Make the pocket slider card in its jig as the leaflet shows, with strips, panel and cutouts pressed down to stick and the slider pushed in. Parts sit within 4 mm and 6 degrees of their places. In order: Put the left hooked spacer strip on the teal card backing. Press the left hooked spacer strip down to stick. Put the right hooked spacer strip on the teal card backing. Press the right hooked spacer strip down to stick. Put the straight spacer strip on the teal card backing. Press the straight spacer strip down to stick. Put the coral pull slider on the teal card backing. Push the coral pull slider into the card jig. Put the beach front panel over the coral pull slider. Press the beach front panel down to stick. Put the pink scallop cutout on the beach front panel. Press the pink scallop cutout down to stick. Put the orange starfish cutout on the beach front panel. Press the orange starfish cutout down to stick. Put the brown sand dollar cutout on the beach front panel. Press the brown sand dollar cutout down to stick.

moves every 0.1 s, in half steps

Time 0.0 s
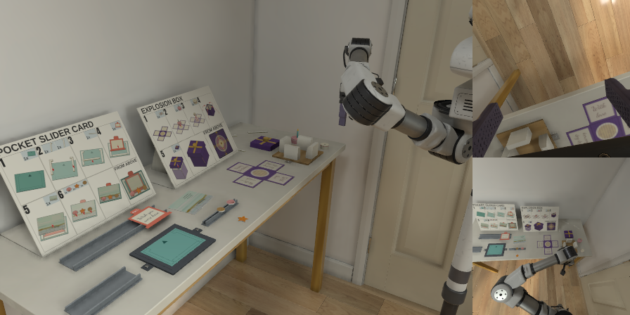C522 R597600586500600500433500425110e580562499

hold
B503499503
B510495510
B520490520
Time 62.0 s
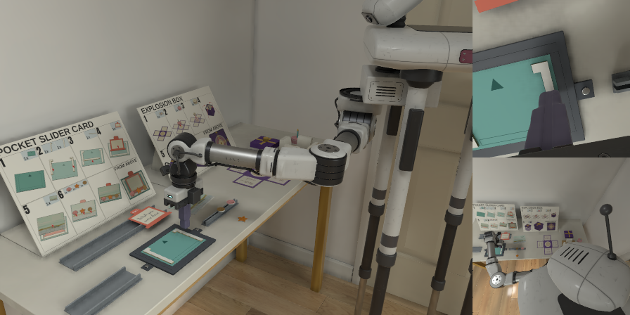C522 R467651504500600500555500583000e557598488

R517432560
R523456584
R527476596
R529494602
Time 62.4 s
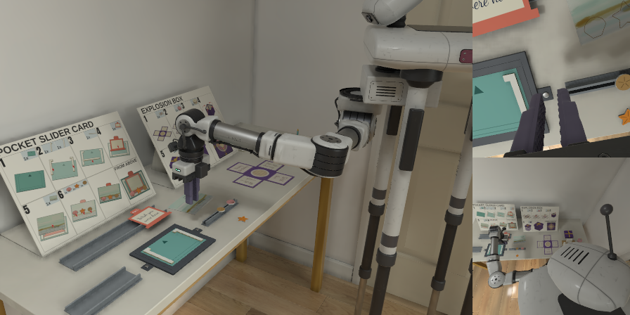C522 R472641520499600500555501583015e557592488

R529500605
R527502606
R529500605
R527500603502502499500
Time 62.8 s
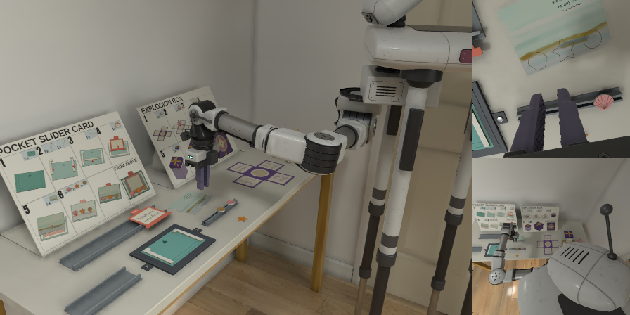C522 R478641543499600499555501583015e553591491

R527500603
R527500603
R527500603e453500534
R527500603e450500539
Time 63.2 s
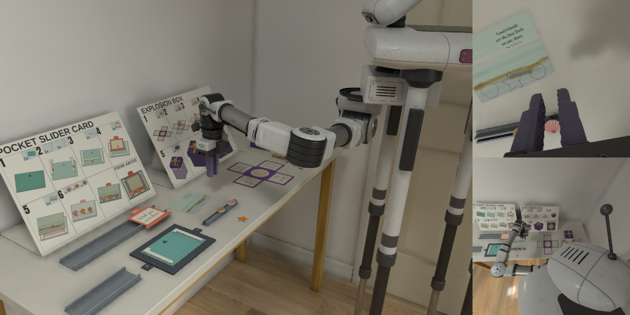C522 R484641565500600500556500583015e544590497

R529502605e449496542
R529500602e449498545
R529500602
R527500603
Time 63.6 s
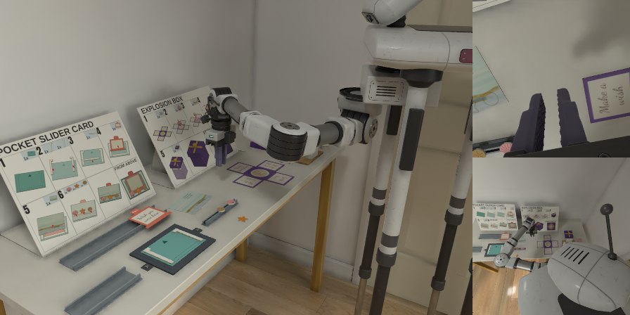C522 R490641587500600500556500583015e533590507

R526500604
R527500603
R527500603502502499500
R527500603
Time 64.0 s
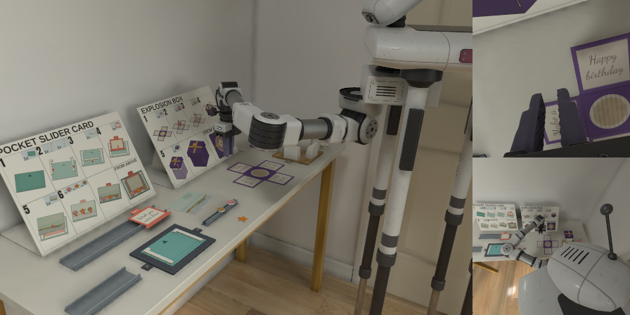C522 R496641609500600500556500583015e521588522

R527500603
R527500603
R527500603e464502594
R529500605
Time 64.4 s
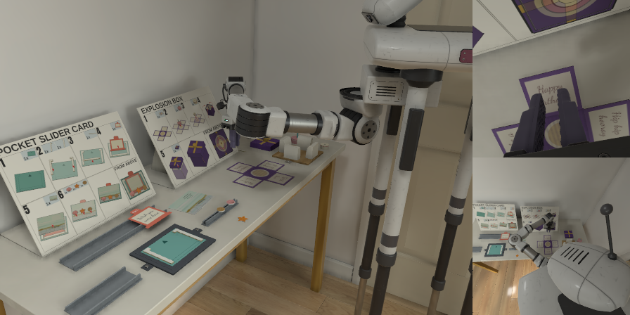C522 R502641632500600500557500582015e513586541

R527500603
R527500603
R527506603
R525522597
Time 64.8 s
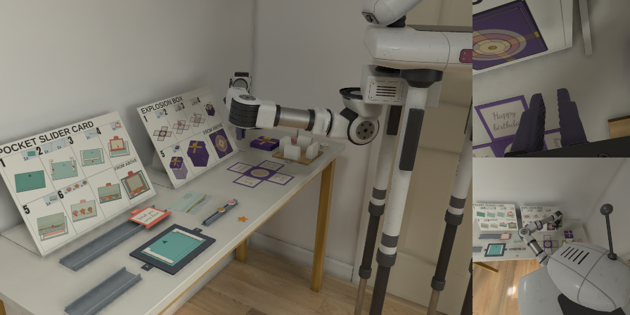C522 R509641654500600500557500582015e508586563

R521540585
R515554555
R507556525501502502500
R502536506
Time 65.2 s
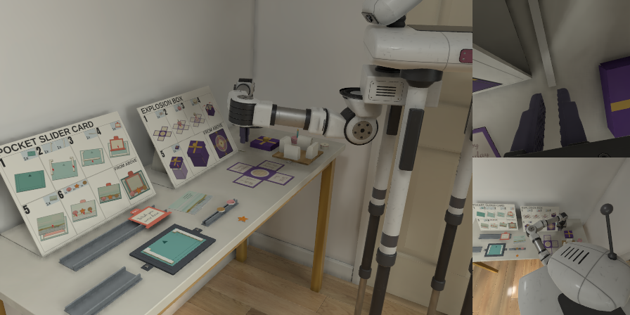C522 R512651667500600499557500582015e508590575

R500514500
hold
hold
R495516504
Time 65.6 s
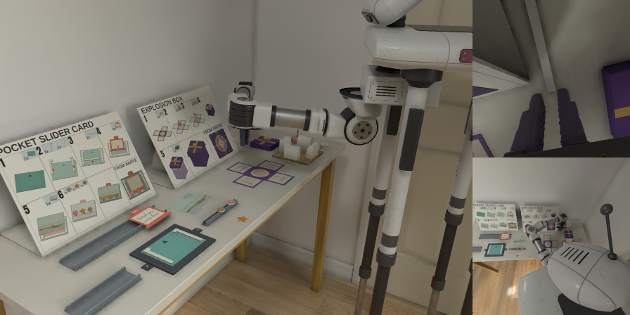C522 R512653667500600500557500582015e508591575

R492532506500502500500
R494536505
R498530501
R500518500
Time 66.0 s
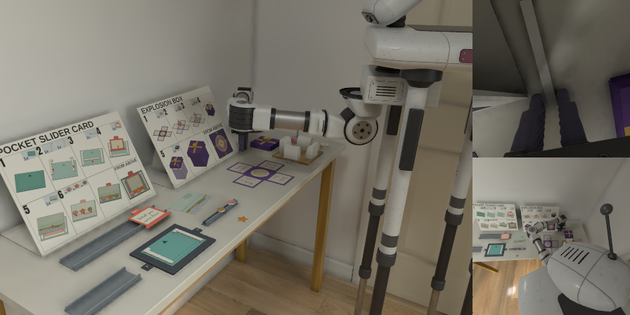C522 R511660667500600500558500581015e508595576

R500508500
R497504500
R497504500500500500492
hold
hold
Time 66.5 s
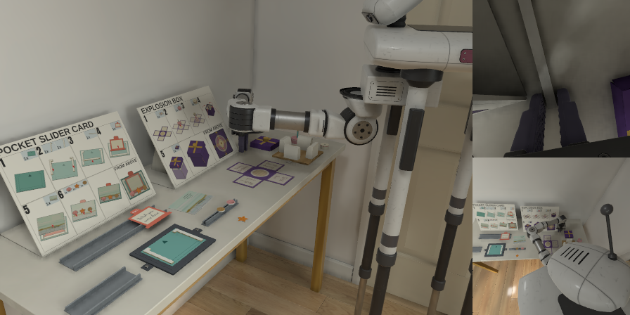C522 R511661667500600500558500581015e508595577

hold
R500504500
hold
R500504500500500500497
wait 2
R500484500
R502462499
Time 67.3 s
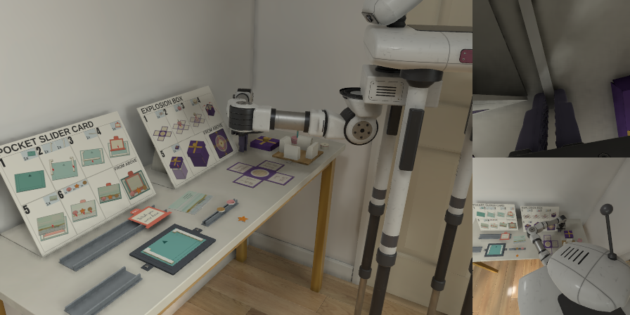C522 R511660667500600500558500581009e508594576

R505432496
R514418492e503464490
R536426474500508500500e502472476
R553446454500516500500e501476456
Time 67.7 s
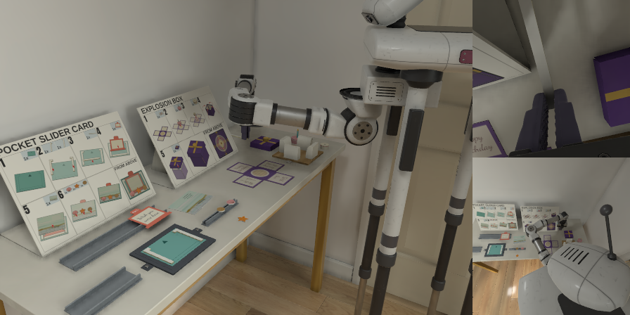C522 R515644665500600500560500580009e508588574

R540470425500520500500
R518492402499520498500
R495502392499522498500
R479502392499524498500
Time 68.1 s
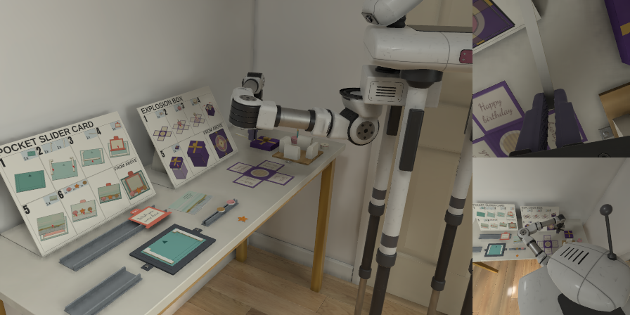C522 R519640646500600501571500570009e509586555

R469502392499524498500
R467502393499522498500
R467502396499522498500e535520402
R467500396498522501500
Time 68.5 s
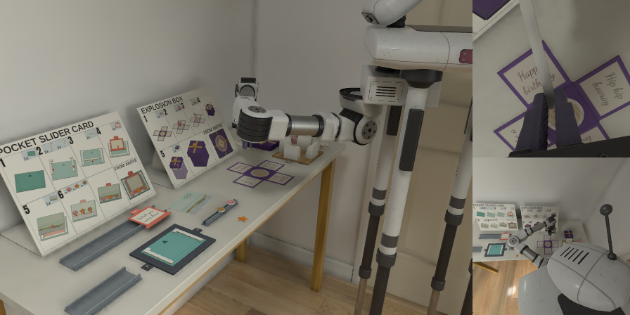C522 R512641624500600501582499557009e516589532

R469500395498522501500
R469500395499522498500
R467500396499522498500
R467500396498524501500
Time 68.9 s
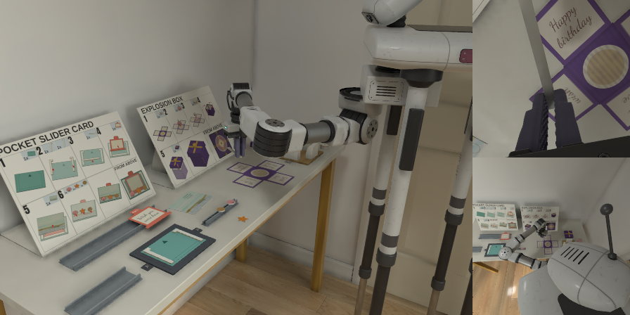C522 R505641601500600500591499542009e527591513

R469500395498524501500
R469500395500522500500
R467500396500522500500
R467500396498522501500e560516450
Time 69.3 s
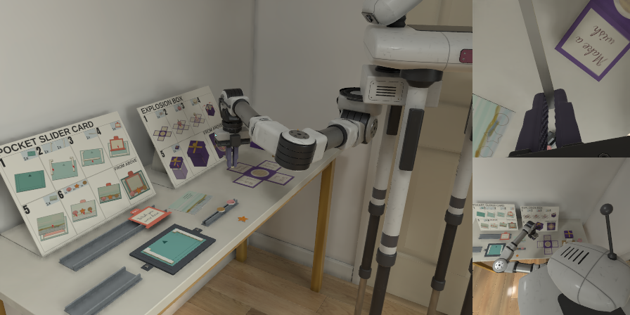C522 R498641578500600501596500526009e541594499

R467500396497522500500e553514461
R467500396499522498500e554488465
R467500396500524500500e557474466
R467498396498524501500e549484472
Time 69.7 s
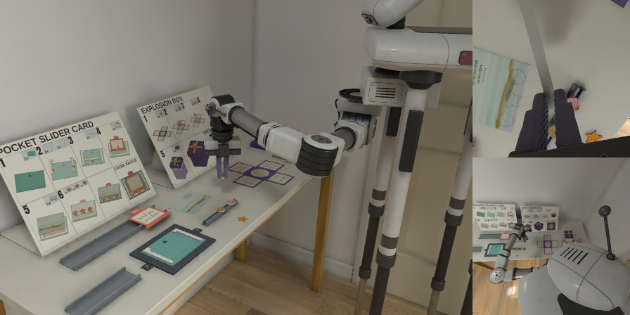C522 R491640556500600501600500510009e553593490

R467500396498522501500e541500478
R467502396500522500500e535504483
R469500395500522500500
R469498395498522501500
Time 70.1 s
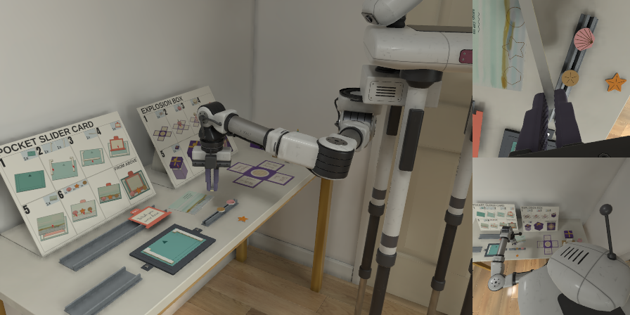C522 R484641534500600501600500493009e561593486

R467500396498524501500
R467500396498524501500
R466500395498522501500
R466498395498522501500
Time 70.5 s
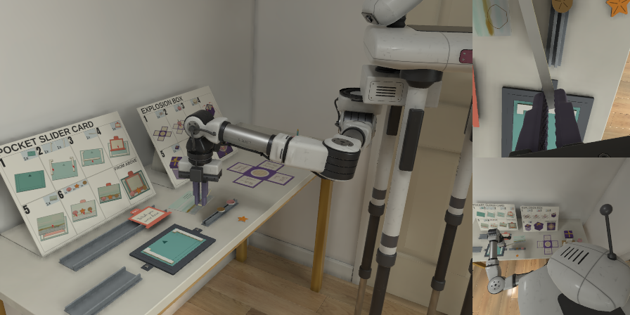C522 R476641511500600501597500476009e563593485

R467498396498522501500
R466500397498524501500
R466506397498524501500
R468514401498522501500
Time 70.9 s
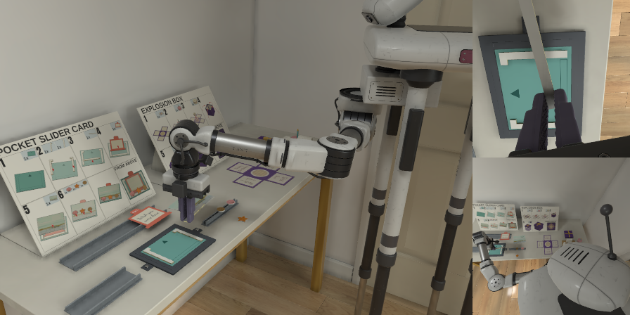C522 R469641489500600501592500460009e560593487

R472538415498522501500
R478558436498520501500
R484562464498516501500
R493552488498510501500
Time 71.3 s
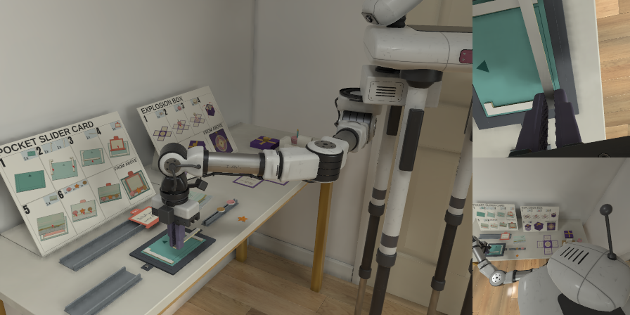C522 R465652474500600501585500447009e555597489

R497530500
hold
hold
hold
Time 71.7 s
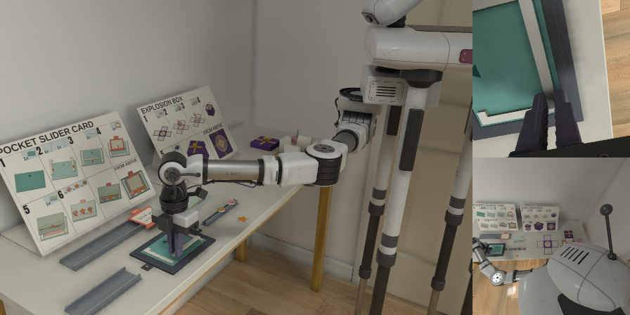C522 R465655474500600500584500446009e555599489

R500508500
R502516499
R502520499
R500516500
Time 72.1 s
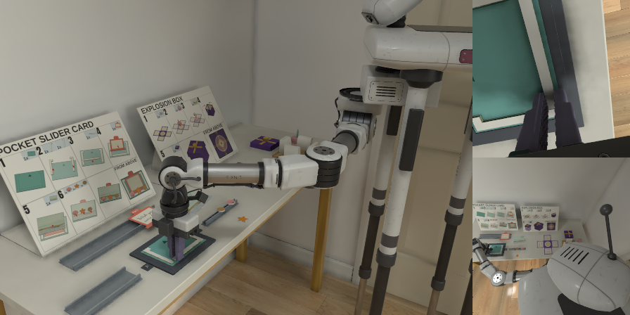C522 R465658474500600500584500446009e555600489

R500510503
R498506501500500500509
R500504500
hold
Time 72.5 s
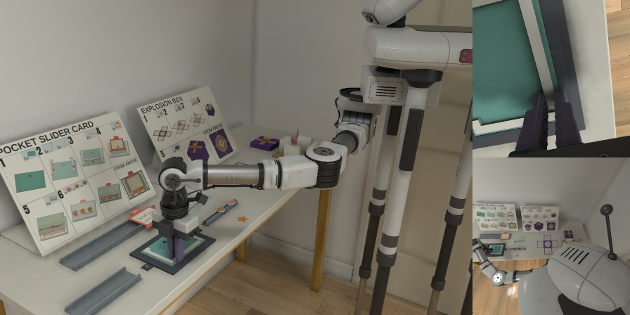C522 R465659474500600500584500446011e555601489

hold
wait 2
R502502499
R502496499
R503488500
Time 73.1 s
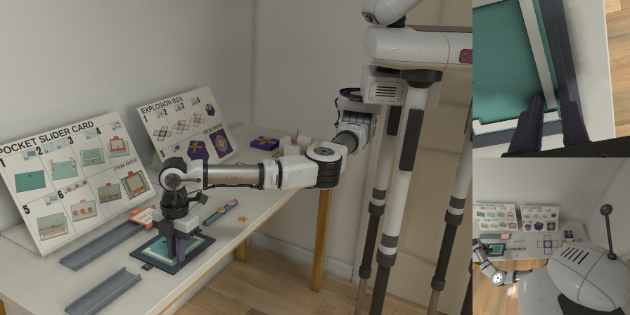C522 R465659474500600500584500446018e555601489

R508488514
R517494528
R519500531
R518500526
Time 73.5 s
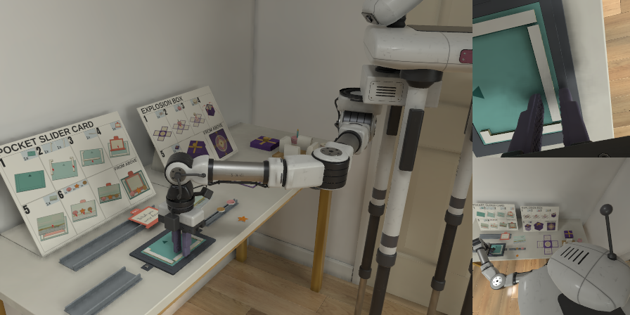C522 R468657479499600500584500446018e559600487

R511500517
hold
hold
R498500501502502499482
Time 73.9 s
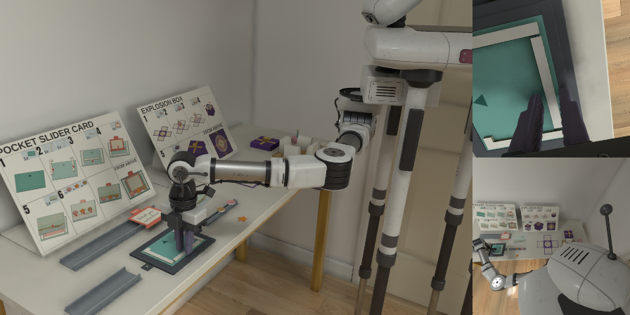C522 R469657481500600500584500446018e560600487

hold
R500500500500500500500
hold
hold
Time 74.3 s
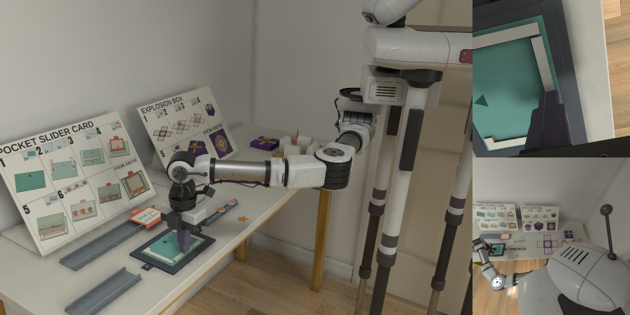C522 R469657481500600500584500445000e560600487

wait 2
R500504500
R500508500
R500512500
R500512500
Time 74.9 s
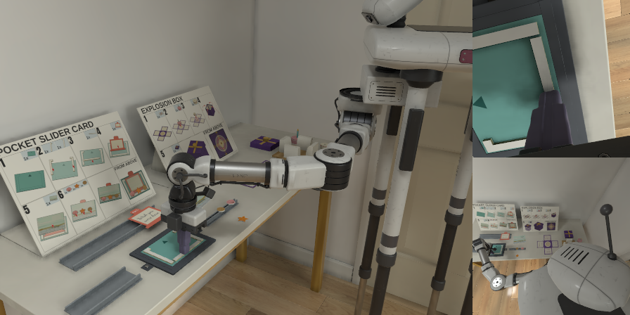C522 R469658481500600500584500445000e560601487

R500512500
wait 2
R500504500
R498492501
R497470505e496492498
